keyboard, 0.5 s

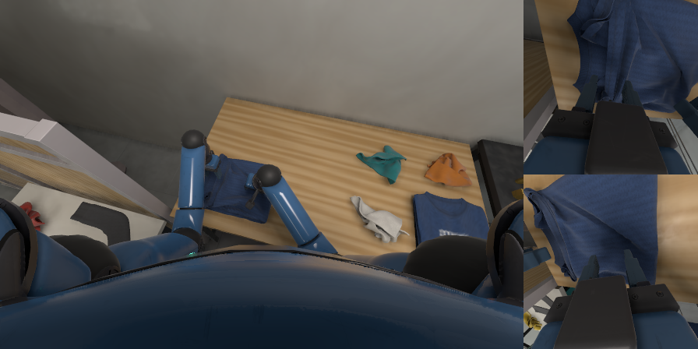R -32 757 324, -24 94 23, 93 29 -22, 48. L -204 756 389, 7 100 -2, 97 -7 -25, 47. Base. Head 0 63. Camera 1653, 0 89 46, 100 0 0

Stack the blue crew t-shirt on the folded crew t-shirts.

R> d38 f3 s67 k2 l2 L> d95 w47 i2 j7 z3
